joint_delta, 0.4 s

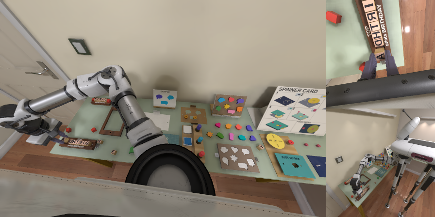R joints -31 97 -99 91 -83 81 30, 376 539 63, 1 0 -100, -100 -2 -1, 20. Torso joints 519. Base. Head 7 54. Camera 242 9 603, 58 7 -81, 12 -99 0

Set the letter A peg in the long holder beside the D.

R502489489505488488504480
